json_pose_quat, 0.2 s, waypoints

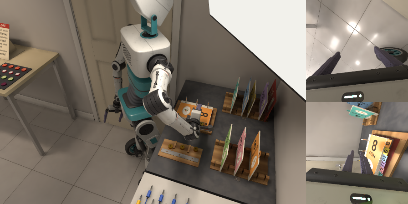R 239 -327 964, 62 75 -24, -15 -19 -97, 22. L -181 327 393, -34 0 -94, 94 3 -34, 128. Base. Camera -333 -1118 1860, 26 70 -67, 93 -36 -2
{"right": {"position": [0.239, -0.327, 0.964], "rotation": [0.579, -0.740, 0.267, -0.211], "gripper": 0.022}, "left": {"position": [-0.181, 0.327, 0.393], "rotation": [0.125, -0.687, -0.705, 0.120], "gripper": 0.128}, "base": [0.000, 0.000, 0.000]}

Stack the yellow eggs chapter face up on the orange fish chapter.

{"right": {"position": [0.240, -0.327, 0.964]}, "left": {"position": [-0.182, 0.326, 0.393]}, "base": [0.000, 0.000, 0.082]}
